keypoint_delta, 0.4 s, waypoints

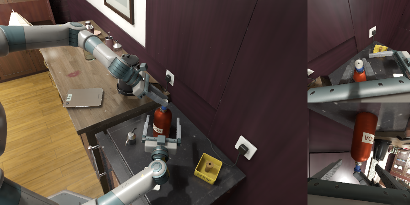R 72 669 611, 10 -1 100, -100 3 10, 128. L 78 606 673, 78 63 -3, -4 0 -100, 31. Base. Camera 855, 3 68 74, 100 -4 0

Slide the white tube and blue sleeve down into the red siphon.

R514484491482579500480578476 L500523499501499532498499470 B500500500
